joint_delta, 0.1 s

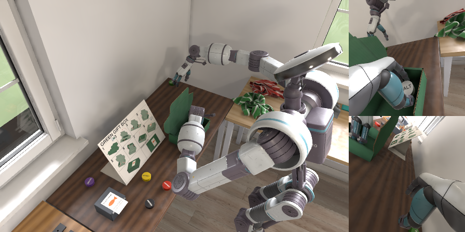R joints 91 38 -79 50 114 -62 -82, 900 -328 122, 17 -5 -98, 20 98 -1, 70, tips 21 13 153, 30 103 154, 6 103 154. L joints 55 27 -59 110 41 -67 21, 579 -97 51, -10 -9 -99, -70 72 1, 43, tips 22 -24 153, 30 -88 155, 6 -88 155. Torso joints 516. Base. Camera -73 1025 1361, 44 -57 -69, -79 -62 1

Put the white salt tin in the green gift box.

R500500500499500500500501t500500500i500501500m500500500 L484500495485486525490485t501485498i500509498m500505499 B500500500
